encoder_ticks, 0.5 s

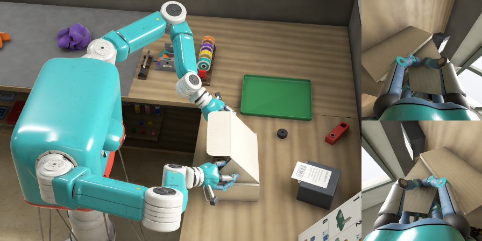R joints 96 42 -109 121 0 -62 -4, 515 -38 117, 82 44 -36, -57 65 -50, 4, tips 0 -10 122, 12 0 121, 0 8 123, -11 0 120. L joints 78 68 -87 129 -156 50 145, 505 170 114, 74 -34 -57, 62 68 40, 6, tips 0 13 123, 13 0 121, 0 -7 123, -7 0 123. Torso joints 417. Base. Camera 487 -1187 1454, -8 72 -69, 99 11 -1
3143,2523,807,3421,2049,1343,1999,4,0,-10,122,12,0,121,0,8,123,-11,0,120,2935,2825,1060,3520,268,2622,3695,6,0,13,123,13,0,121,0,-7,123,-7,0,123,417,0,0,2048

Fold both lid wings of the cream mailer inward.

3128,2537,791,3416,1993,1378,1998,0,0,-2,118,2,4,116,-1,-10,111,-1,4,113,2889,2838,1095,3504,289,2567,3633,0,0,3,118,5,1,118,-1,9,113,12,1,111,419,0,0,2048
